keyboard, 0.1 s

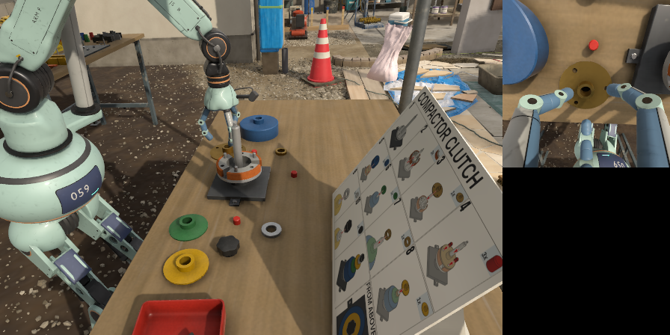R -102 423 872, 0 100 0, -58 0 -81, 63, tips 0 -31 147, 37 22 147, -39 23 147. Base. Camera 480, -3 52 85, 100 6 0

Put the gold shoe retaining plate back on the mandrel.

> f8 x14 index -2 -1 0 middle 3 -2 0
